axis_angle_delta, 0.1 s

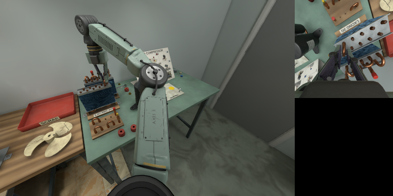R 783 156 216, 0 0 -100, 11 99 0, 15. Base. Head -9 39. Camera 241 -13 483, 77 -12 -63, -15 -99 0

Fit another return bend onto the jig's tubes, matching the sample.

position: -0.1 0.1 1.5; rotation: 0.00 0.00 -1.00 2.5; gripper: 2.4
